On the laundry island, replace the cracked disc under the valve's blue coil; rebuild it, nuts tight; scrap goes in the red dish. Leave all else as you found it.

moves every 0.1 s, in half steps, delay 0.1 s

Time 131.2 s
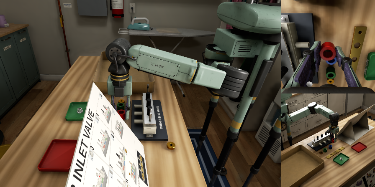C530 R485605391501600500400501498033e573562380

R488548499
R497532500
R500516500
hold
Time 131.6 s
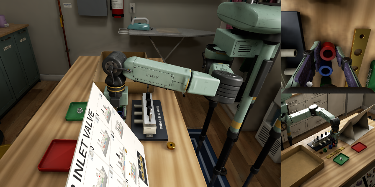C530 R481617391500600500400500498033e570567380

hold
R500502500500500500513
hold
hold
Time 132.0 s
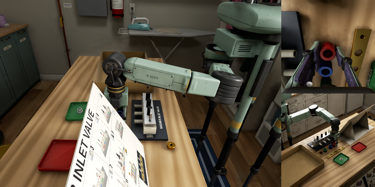C530 R481617391500600500400500498034e570567380

hold
R500496500
R500474500
R503450502500500500507
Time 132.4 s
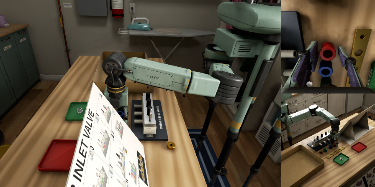C530 R481617391500600500400500498046e570567380

R514432508
R528430513
R548426519
R563424526
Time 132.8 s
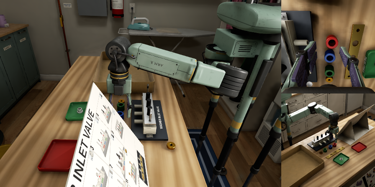C530 R484604392500600500400500498053e572561381

R574430531
R580442533
R582464534
R577484530e564486497
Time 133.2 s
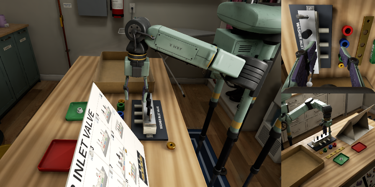C530 R501589399499600499400499498053e584554380

R560506523
R542520518
R519518508
hold
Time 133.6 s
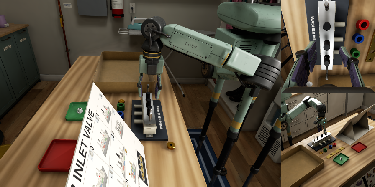C530 R512590404500600499400500498053e595553379

R500500500
hold
hold
R500518500
R500538500
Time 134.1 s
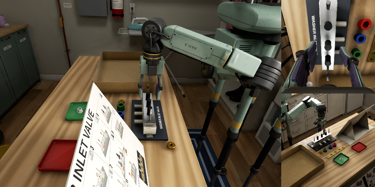C530 R512591404500600500400500498053e596554379

R500552500
R502554501
R500542500
R500530500
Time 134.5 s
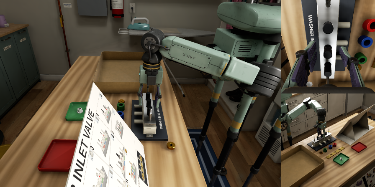C530 R512601404500600500400500498053e596558377

R500514500
hold
hold
R500500500500500500482
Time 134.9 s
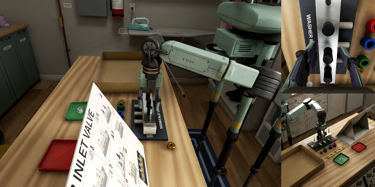C530 R512604404500600500400500498053e597560377

hold
hold
hold
hold
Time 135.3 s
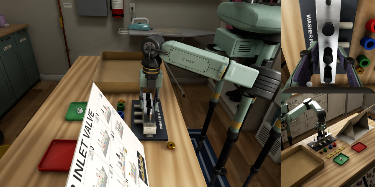C530 R512604404500600500400500498042e597560377

hold
hold
hold
R500482500
R500464500
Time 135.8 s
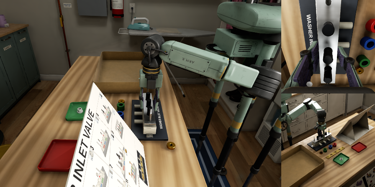C530 R512604404500600500400500498041e597560377

R500448500
R500442500
R500442500
R497444500
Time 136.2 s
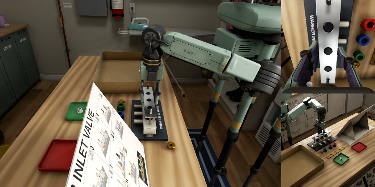C530 R512595404500600500400500498041e596556378

R483460500
R464476502
R440498501
R419514503
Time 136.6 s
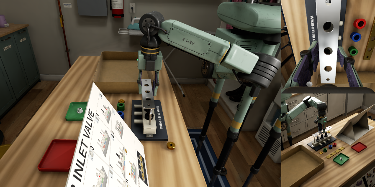C530 R509586404500600500400500498041e592551380

R409526503
R404534503
R406540504
R410544505
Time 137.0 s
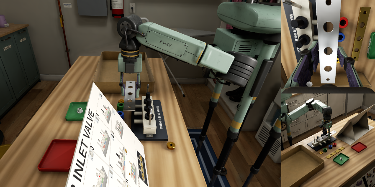C530 R493589404501600500400501498041e575553383

R414550503
R416558501
R424566502
R436570503
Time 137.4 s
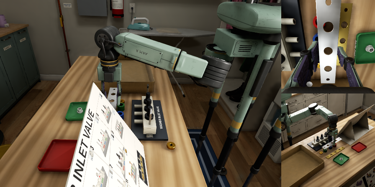C530 R473601405501600500400501498041e559558387

R457566501
R476554500
R491542499
R497530500
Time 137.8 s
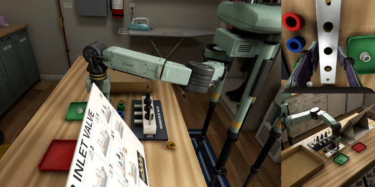C530 R463613405501600500400501498041e551565390

R500516500
hold
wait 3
R501502498
hold
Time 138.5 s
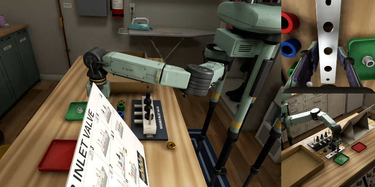C530 R462618405500600500400500498041e551567389

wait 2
R500502500500500500512
hold
R500502500
hold
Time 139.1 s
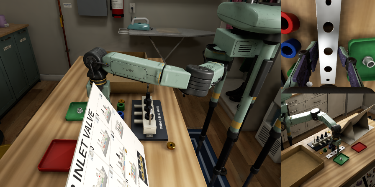C530 R462618405500600500400500498051e551567389

hold
hold
R500492500
R500480500
R510460500500500500477
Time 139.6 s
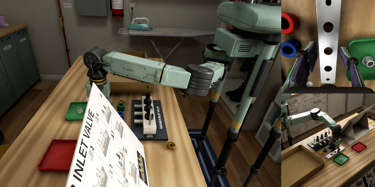C530 R463617405500600500400500498053e551566389

R524440500
R546428498
R567428496
R584436496
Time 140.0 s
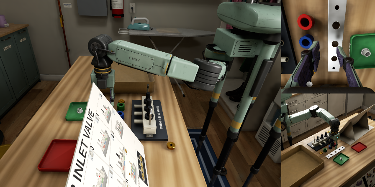C530 R468606405500600500400500498039e555561388

R591444497
R598452497
R601460496e590476481
R604468496
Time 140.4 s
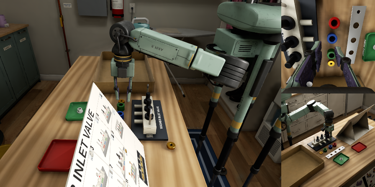C530 R489593405499600499400499498030e572554383

R601480496
R591494497
R568506497
R543508499
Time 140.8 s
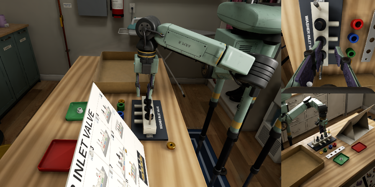C530 R509590404499600499400499498030e591552380

hold
R503502500
R500502500
hold
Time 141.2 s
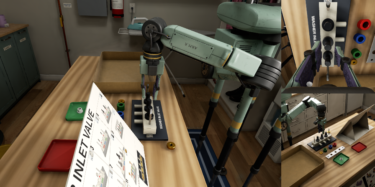C530 R512591404500600500400500498030e596553379

hold
R500526500
R500552500
R500550500
R500530500
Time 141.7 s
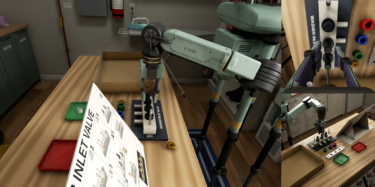C530 R512596404500600500400500498030e596556378

R500514500
hold
hold
R500500500500500500480
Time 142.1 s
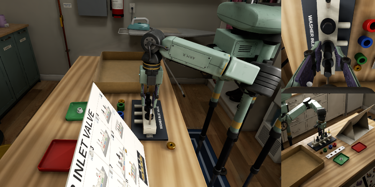C530 R512600404500600500400500498030e597558377

hold
hold
hold
hold
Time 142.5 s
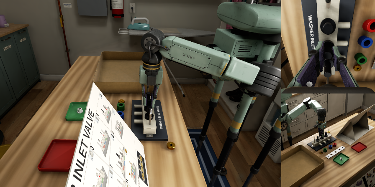C530 R512600404500600500400500498017e596558377

hold
hold
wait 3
R500486500
R500474500
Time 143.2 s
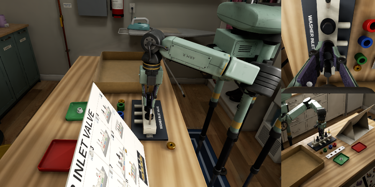C530 R512600404500600500400500498016e596558377

R500462500
R501454498
R509442491
R518440481
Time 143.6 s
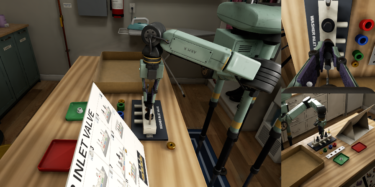C530 R512593404500600500400500498016e596555379

R535452458
R546472437e552500500
R550500417e560510499
R545518407e563500506
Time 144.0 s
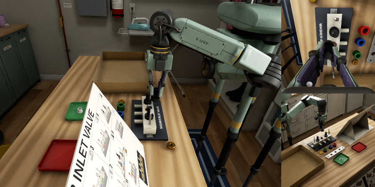C530 R519583396500600500400500498016e603552380

R538536399e554506504
R527544401e534520497
R516554403
R505558407
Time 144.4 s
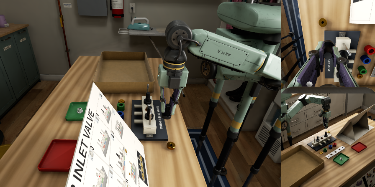C530 R527589375500600501400500498016e613555380

R495566410e498512496
R488570420e492506497
R489564440
R490558463
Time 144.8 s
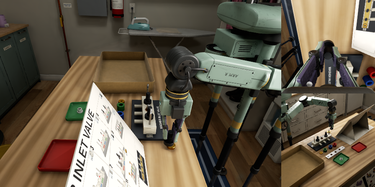C530 R527602357501600501400501498016e613559378

R493544483
R496530495
R499516502
hold
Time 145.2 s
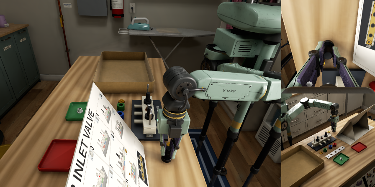C530 R526612351500600500400500498016e612564377

R499502502
hold
R500502500500500500513
hold
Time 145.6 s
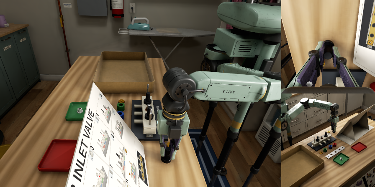C530 R526613352500600500400500498016e612564377

hold
hold
hold
hold
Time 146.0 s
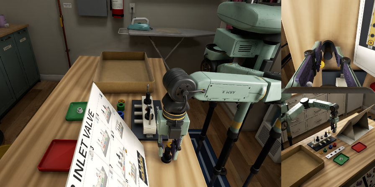C530 R526613352500600500400500498030e612564377

R500494500
R500468500
R500442503500500500494
R504440518
R509452536
